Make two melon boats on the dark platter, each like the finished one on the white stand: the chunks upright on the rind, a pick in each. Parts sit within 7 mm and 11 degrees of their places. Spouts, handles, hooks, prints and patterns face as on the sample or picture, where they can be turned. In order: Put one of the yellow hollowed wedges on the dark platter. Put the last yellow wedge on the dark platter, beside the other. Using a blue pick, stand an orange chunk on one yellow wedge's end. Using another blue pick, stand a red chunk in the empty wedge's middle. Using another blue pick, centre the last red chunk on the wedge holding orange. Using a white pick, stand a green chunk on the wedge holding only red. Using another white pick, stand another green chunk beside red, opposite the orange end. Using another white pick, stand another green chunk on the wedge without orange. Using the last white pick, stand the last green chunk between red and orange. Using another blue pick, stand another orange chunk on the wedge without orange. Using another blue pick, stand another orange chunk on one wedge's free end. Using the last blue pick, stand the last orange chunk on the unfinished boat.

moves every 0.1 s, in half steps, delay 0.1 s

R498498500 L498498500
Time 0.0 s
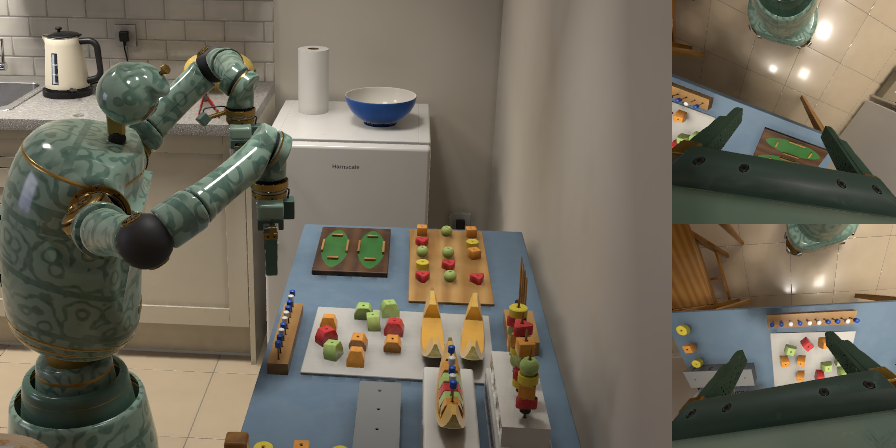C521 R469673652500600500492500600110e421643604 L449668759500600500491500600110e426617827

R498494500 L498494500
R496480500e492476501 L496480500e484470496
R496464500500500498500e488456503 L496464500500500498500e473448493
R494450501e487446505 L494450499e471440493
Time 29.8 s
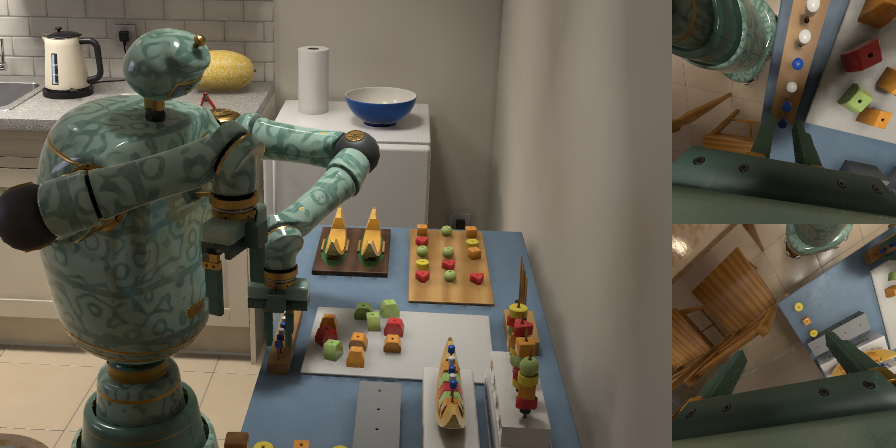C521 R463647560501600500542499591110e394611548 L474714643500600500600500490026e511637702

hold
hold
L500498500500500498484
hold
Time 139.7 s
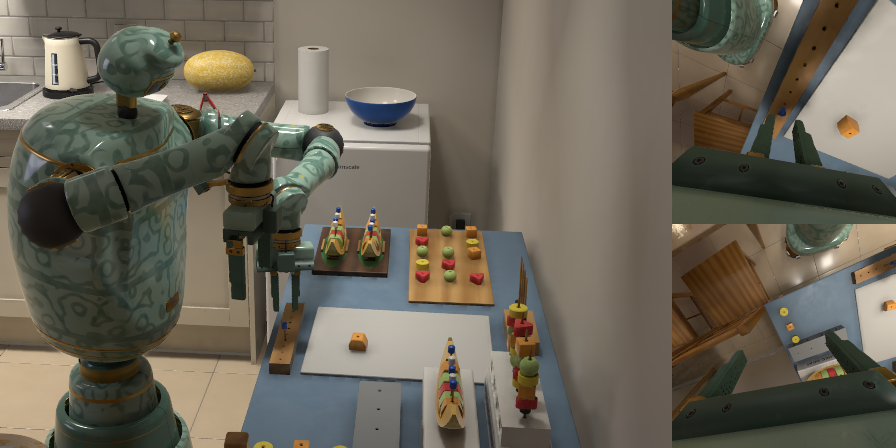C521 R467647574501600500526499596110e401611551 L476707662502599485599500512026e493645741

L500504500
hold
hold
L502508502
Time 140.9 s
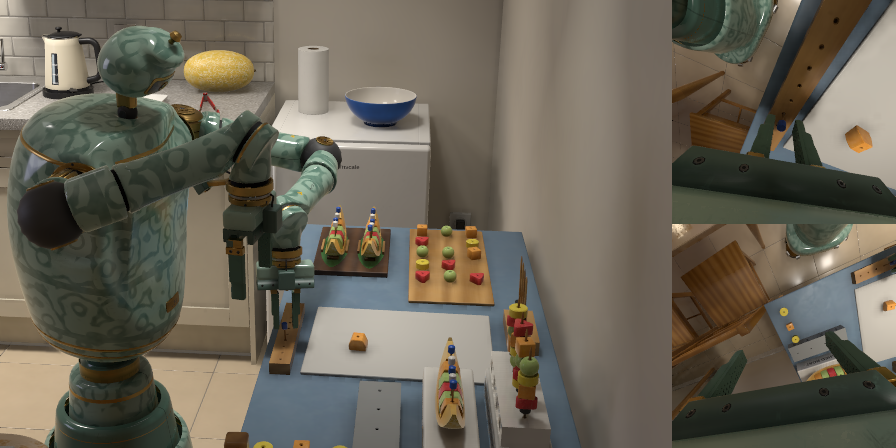C521 R467647574501600500527499596110e401612551 L477715663502599484599500512026e492651742

hold
hold
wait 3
L498486502
L500470502
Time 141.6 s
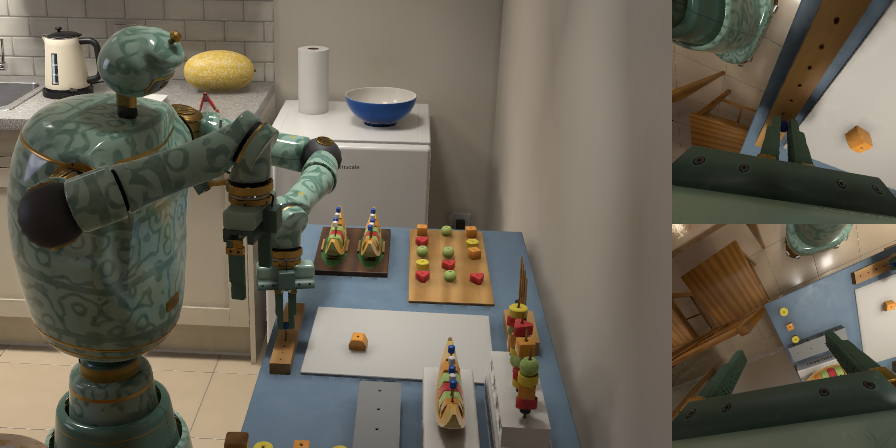C521 R467647574501600500527499596110e401612551 L477715663502599484599500512011e493650742

L502452500502500500500
L508440499
L529438493506496499500
L554446486512492497500
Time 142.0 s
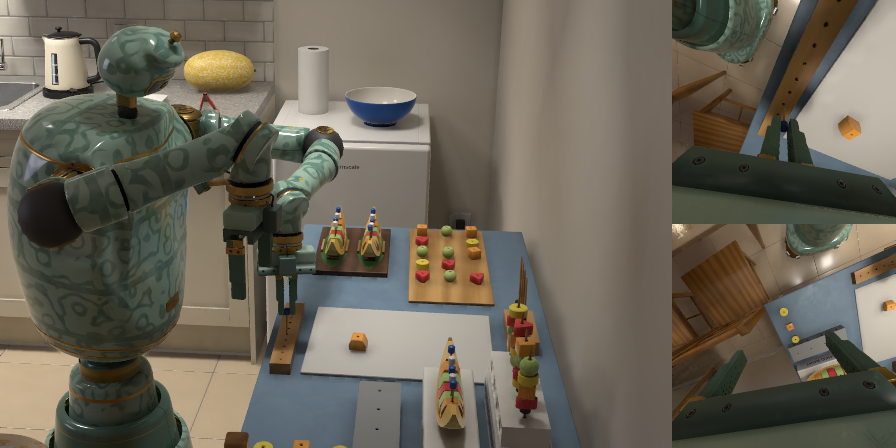C521 R467647574501600500527499596110e401611551 L478705663502599485599500513011e494644742

L575458477517490496500
L588474474517488496500
L594490475517486494500
L591504476519486494500
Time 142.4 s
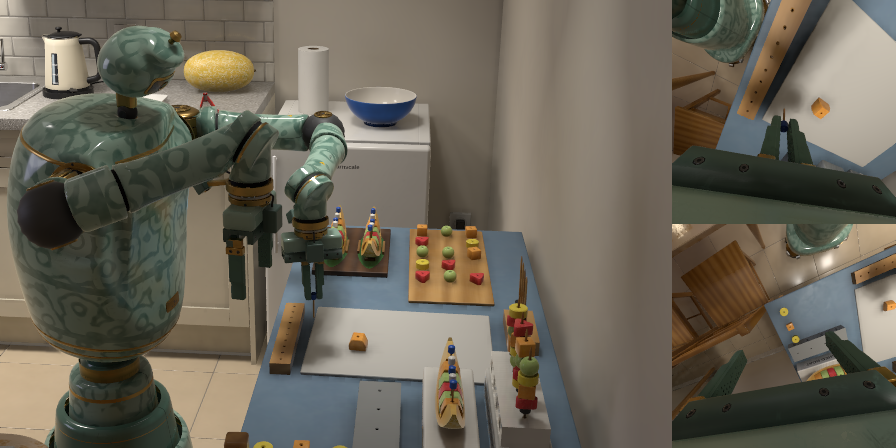C521 R467647574501600500527499596110e401612551 L496696658505600497598495521011e493633730

L578524485517488494500
L559538497515488492500
L536540506511492493500
L515532508507496495500
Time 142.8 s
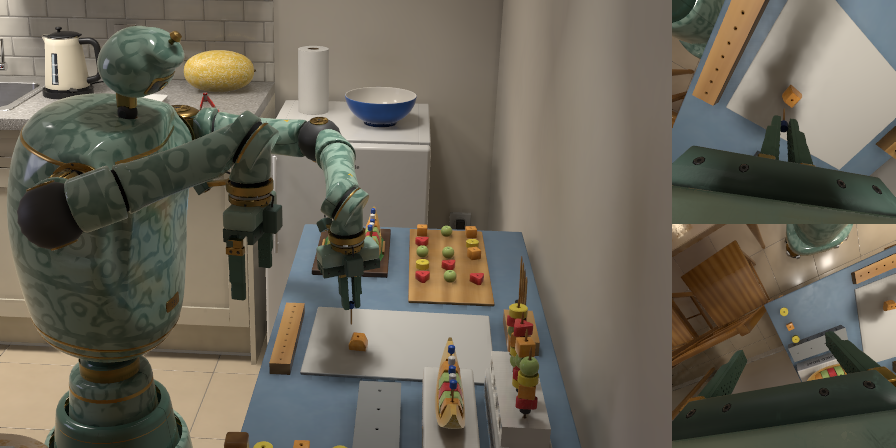C521 R467647574501600500527499596110e401612551 L511701656508599511595489529011e491636720

L503518506
L500506502
hold
hold
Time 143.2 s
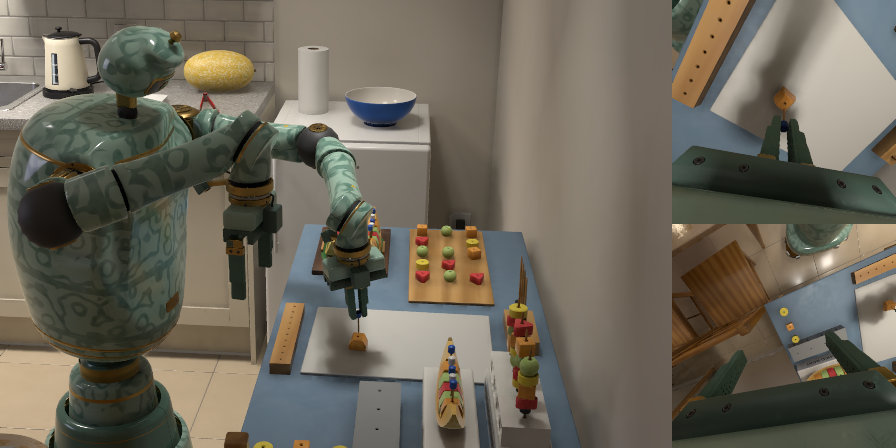C521 R467647574501600500526499596110e401611551 L512705657510599513595487530011e491638719

L498508504515496506500
L499514506527496509500
L500516504519498506500
L499518506
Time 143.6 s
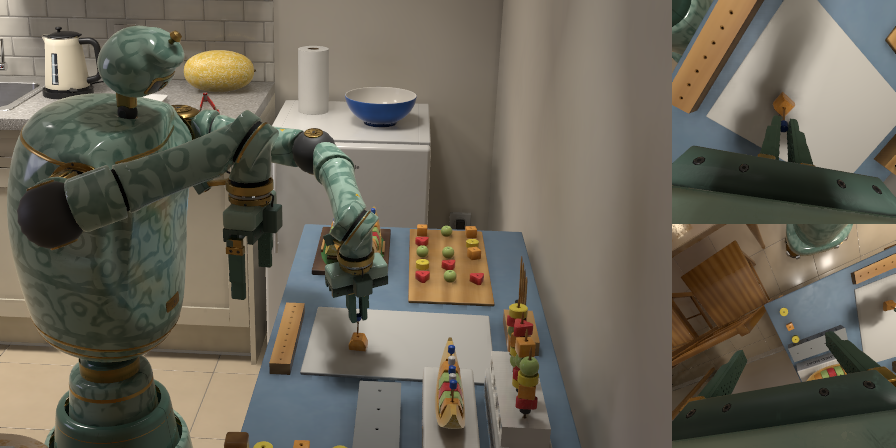C521 R467647574501600500527499596110e401611551 L512707657505597525595487530011e489638713

L501520508
L501522508
L501520506
L499518506
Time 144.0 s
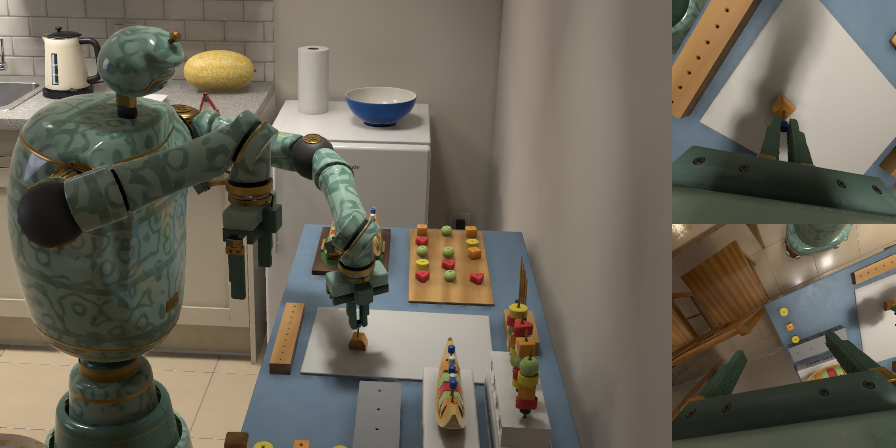C521 R467647574501600500527499596110e401612551 L512711659505596526594487530011e489641712

hold
L500506504500500500497
hold
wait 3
L500504504494502497500
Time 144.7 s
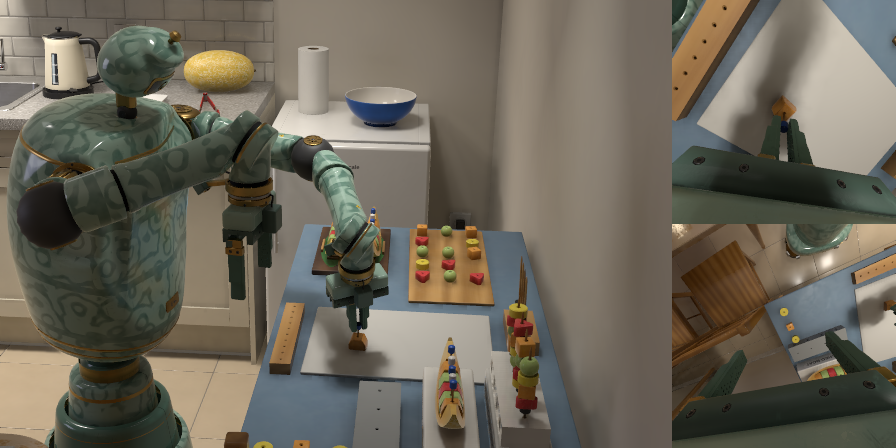C521 R467647574501600500527499596110e401612551 L512712659505596526594487530011e489642712

L497502506487502494500
L497500506485502494500
L497500506485502494500
L497504506
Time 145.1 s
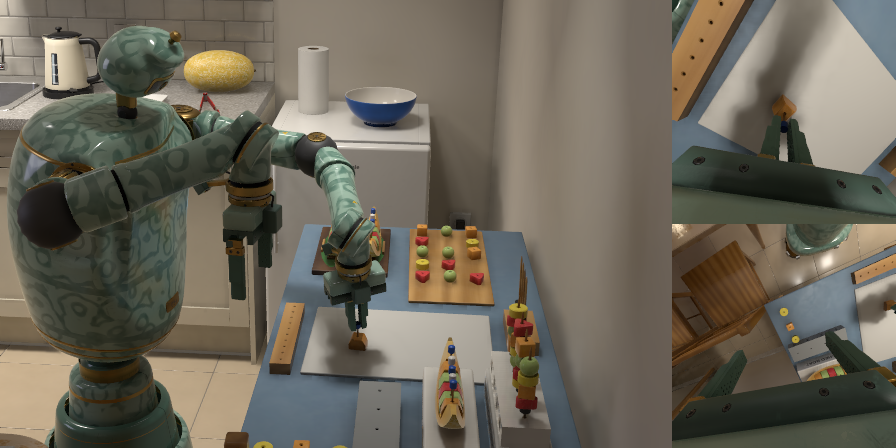C521 R467647574501600500526499596110e401612551 L512712659509598517594486530011e491642720

L500506504
hold
hold
L500500504
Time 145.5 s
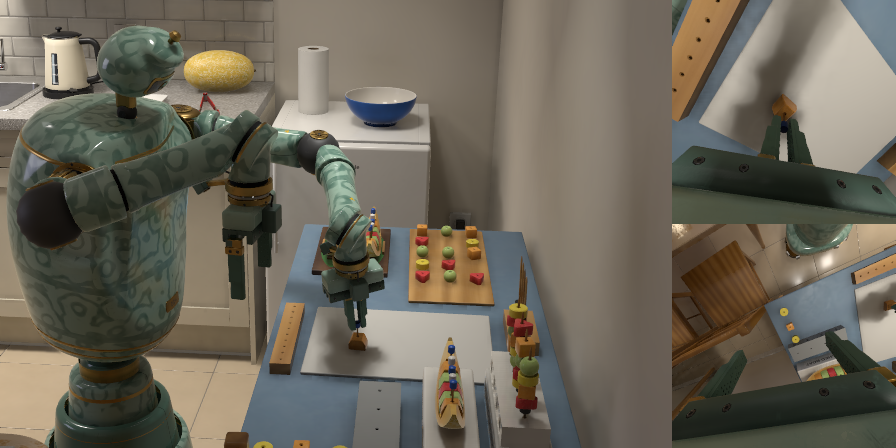C521 R467647574501600500527499596110e401612551 L512712660510598514594486530011e492642721

L500494504
L500486502
L498482500
L498488500
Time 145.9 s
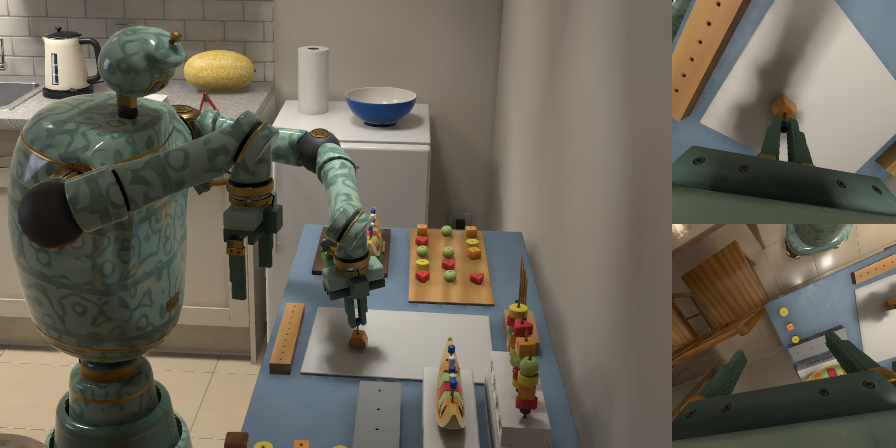C521 R467647574501600500526499596110e401612551 L512710660510598515594486530011e492641722

hold
L500498500
hold
hold
L497484506
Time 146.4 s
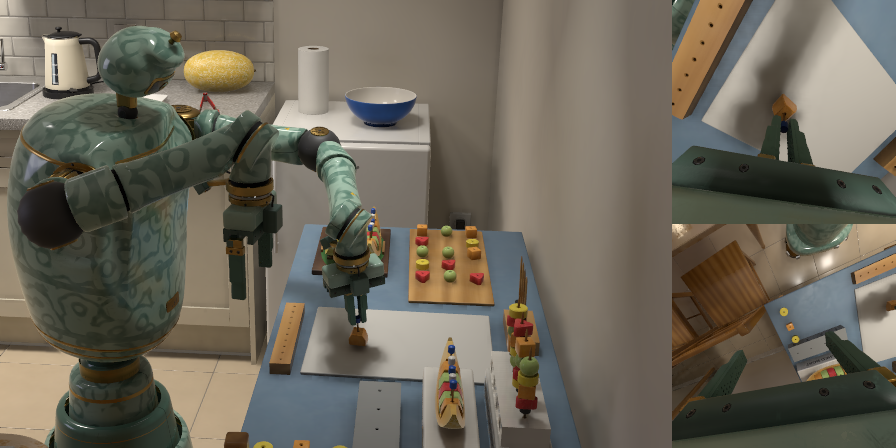C521 R467647574501600500526499596110e401612551 L512709660510598515594486530011e492640722

L496470518498500500500
L495460542
L494456568498498500500
L492460588496498502500
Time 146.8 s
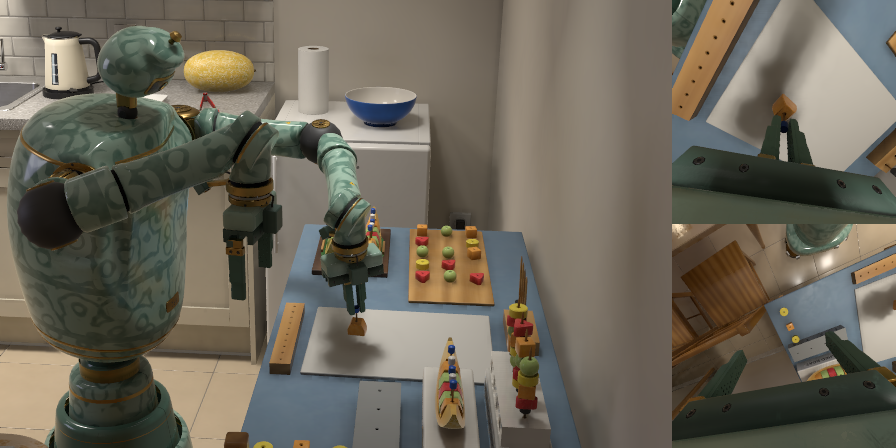C521 R467647574501600500526499596110e401612551 L511703666510599513594486530011e494634732

L490464600494498501500
L490470606494496501500
L488476605494496503500
L488480605494496503500
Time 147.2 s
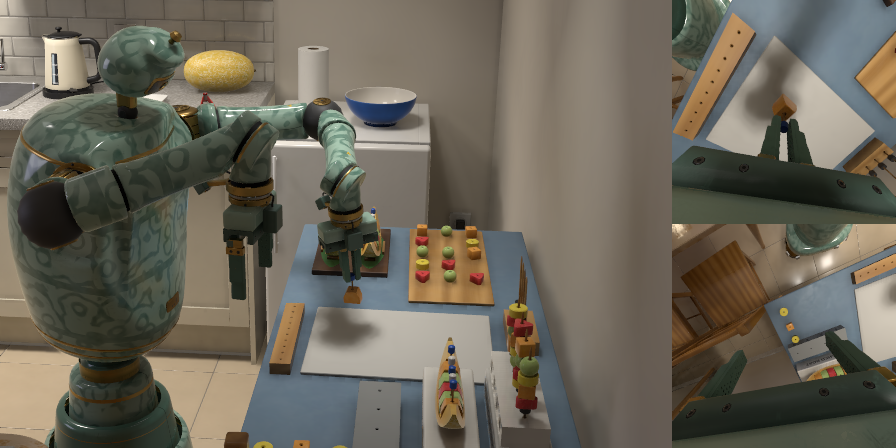C521 R467647574501600500526499596110e401612551 L509695688510599508594488533011e492630757

L490480606494496503500
L490482606494494503500
L489484607494494503500
L490486606494496503500
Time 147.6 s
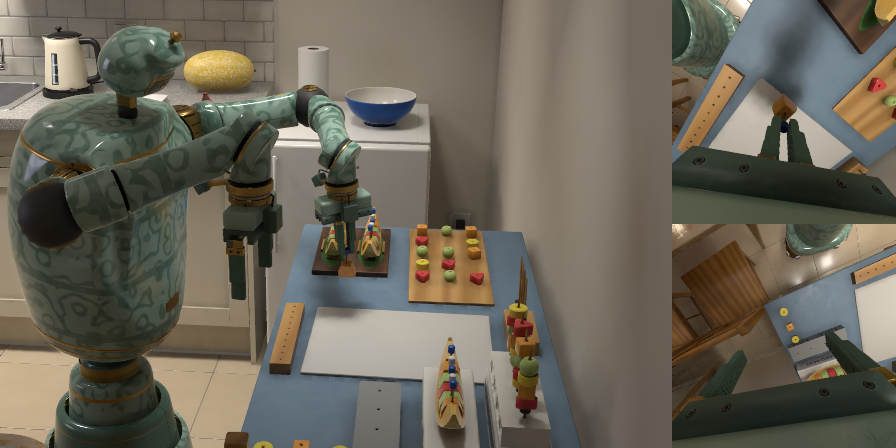C521 R467647574501600501526499596110e401612551 L507692708508600503593491536011e485630776

L490486606494496501500
L489488607494496501500
L489490607494496503500
L490492606494496503500
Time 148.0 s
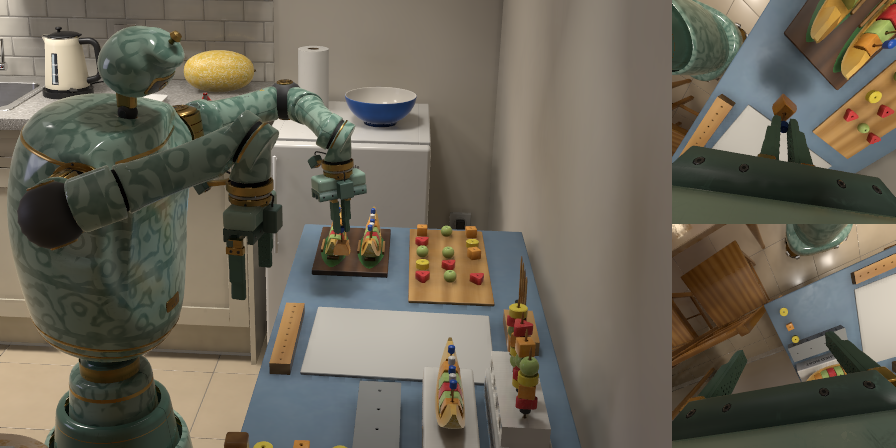C521 R467647574501600500526499596110e401612551 L505689734506600497592495540011e464632801

L489494607494496503500
L489498607494496501500
L490504606496496502500
L493512596498498502500
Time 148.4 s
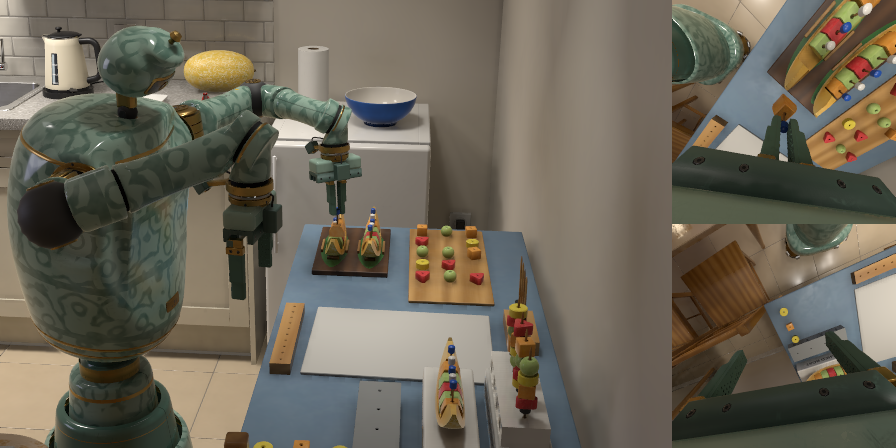C521 R467647574501600500526499596110e401612551 L502688757505600492590499543011e444635813

L494522584498498502500
L495528556
L497526528
L499516508
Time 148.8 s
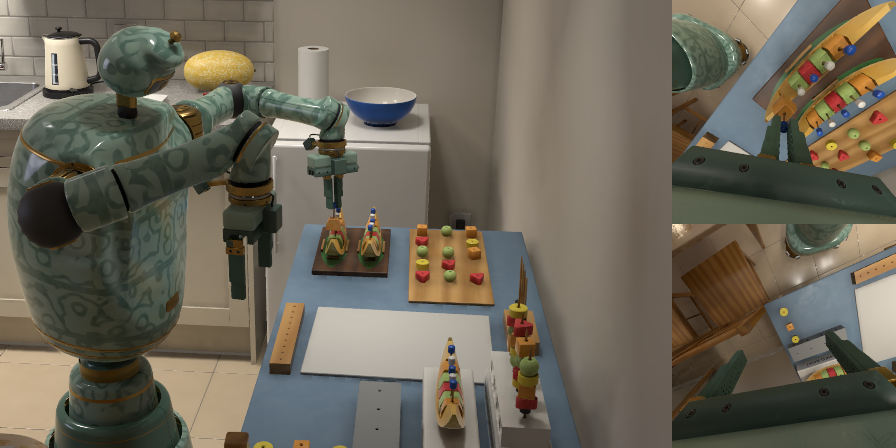C521 R467647574501600500527499596110e401612551 L501692772504599490590501544011e436636815

hold
hold
L498498500
L498500500
L502510500498498498500
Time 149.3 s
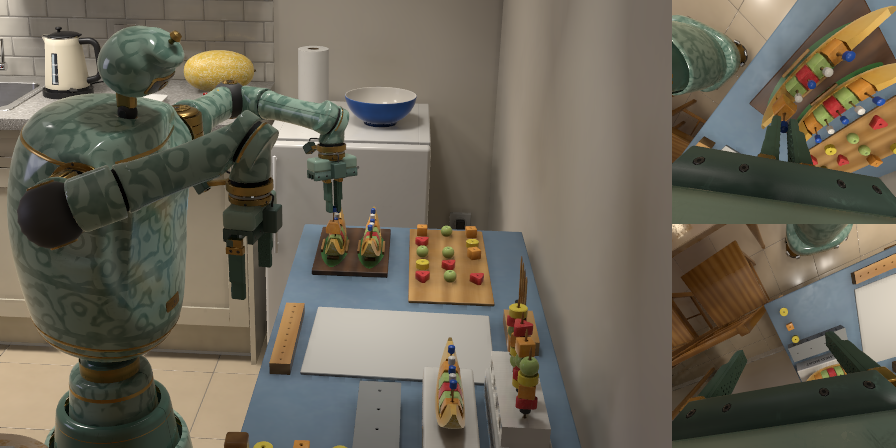C521 R467647574501600500526499596110e401612551 L500694774504599491590501544011e436636815

L504520500498498496500
L502528502
L500532502
L498534500
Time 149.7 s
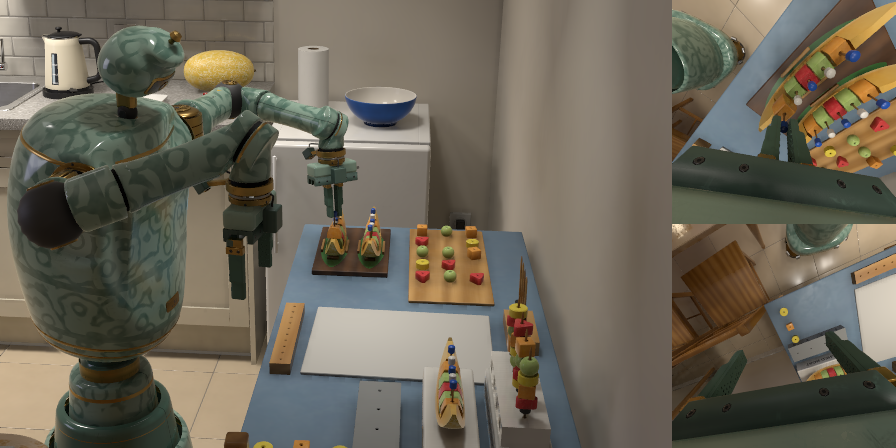C521 R467647574501600500526499596110e401612551 L501700774505599490590500544011e436637815

L500530500498500500500
L500522500
L500514500500500500507
hold
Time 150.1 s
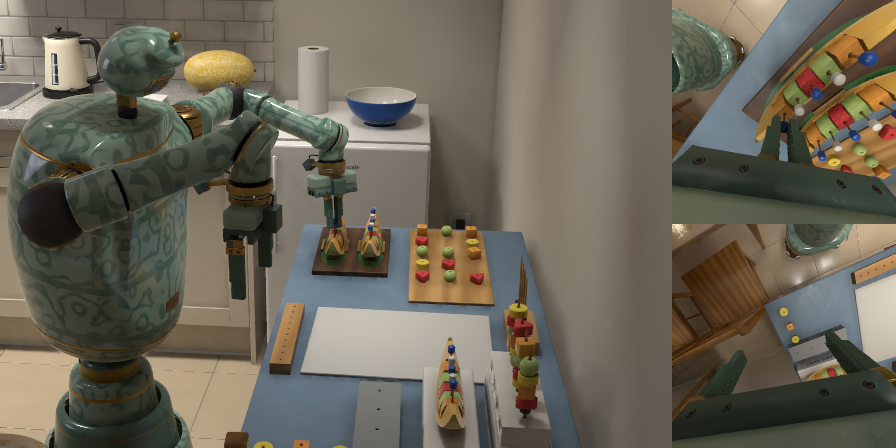C521 R467647574501600500526499596110e401612551 L501706774505599489590500544011e437637815

hold
hold
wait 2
L498484500
L498466500500500500540
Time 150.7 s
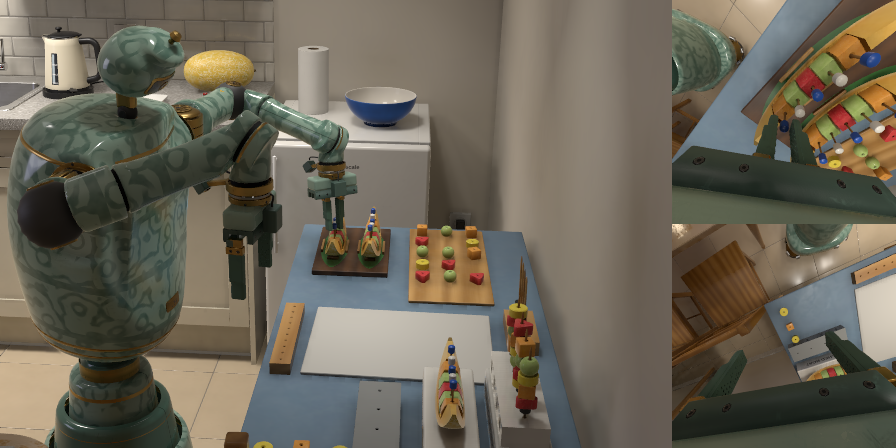C521 R467647574501600500527499596110e401612551 L501706774505599490590500544018e437637815

L502446504500500500540
L505428509502500500540
L506414515504500502540
L510406519506500503540
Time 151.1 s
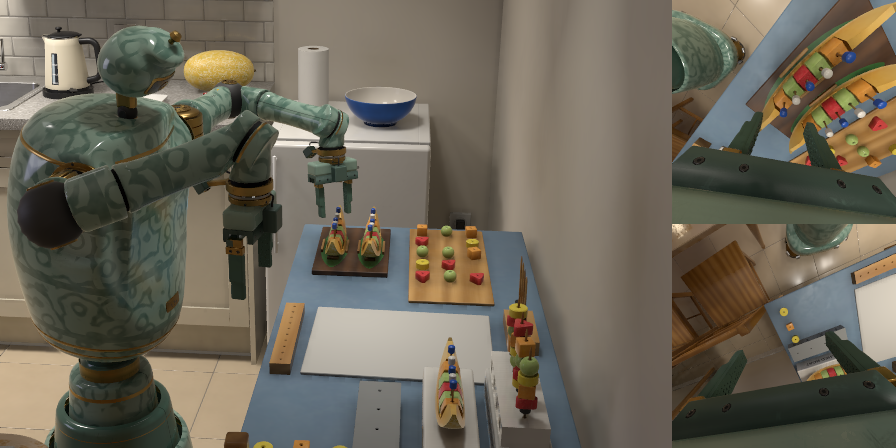C521 R467647574501600500527499596110e401612551 L502695775506599490590499544058e435636816

L512408520508500503523
L510424519509500505500
L510450517509500505500
L508478515508500503500
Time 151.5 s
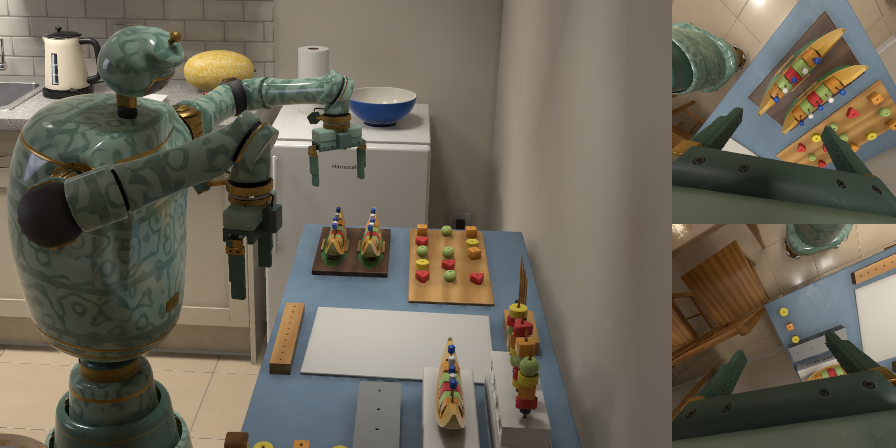C521 R467647574501600500526499596110e401612551 L504674779503600496590500544110e440634814

L505504511506500503500
L501520506504500502500
L500518502
hold
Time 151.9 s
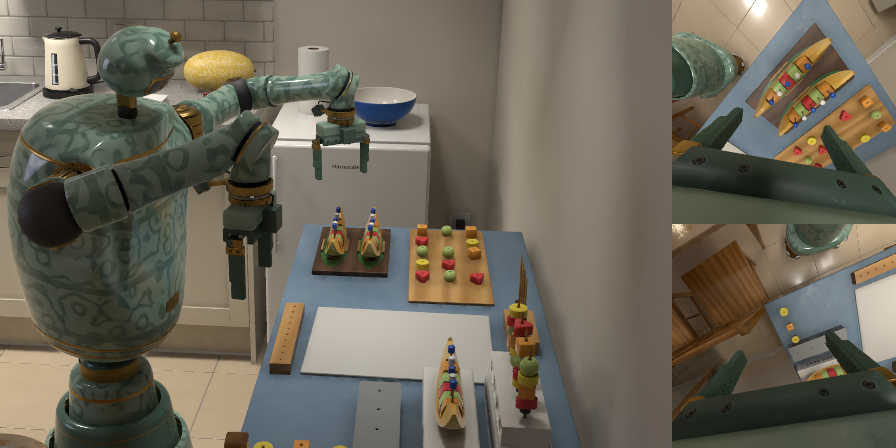C521 R467647574501600500526499596110e401612551 L505676781501600499590500544110e441634814

hold
hold
hold
hold
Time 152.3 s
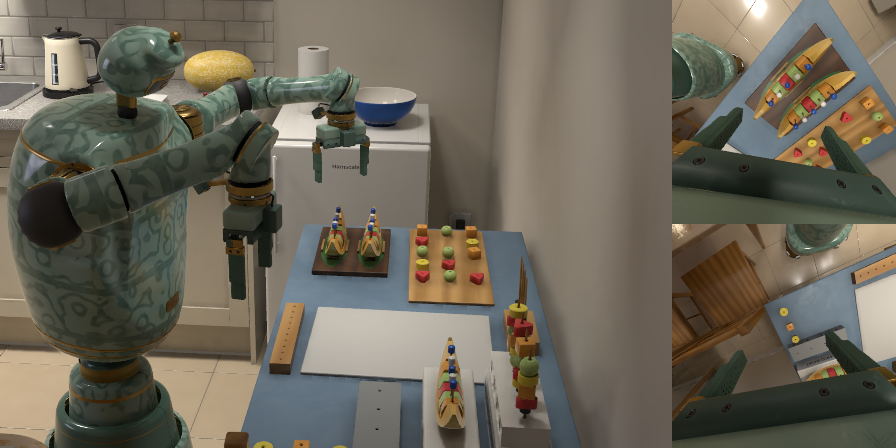C521 R467647574501600500527499596110e401612551 L505676781501600499590500544110e441634814

hold
hold
hold
hold
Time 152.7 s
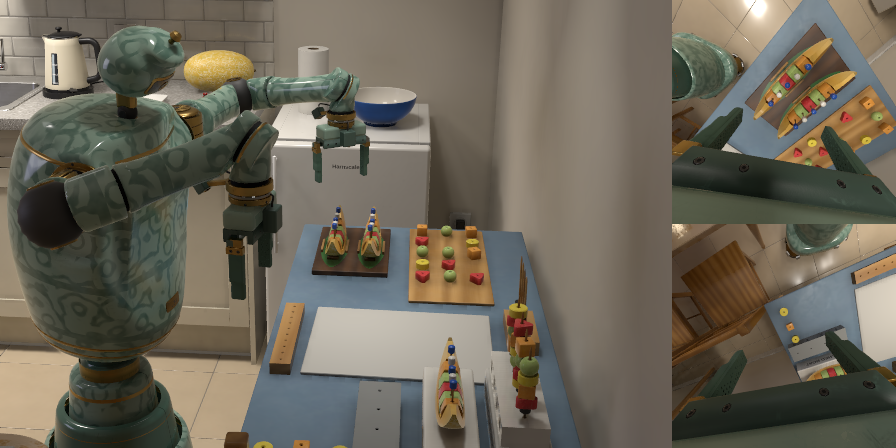C521 R467647574501600500527499596110e401612551 L505676781501600499590500544110e441634814

done
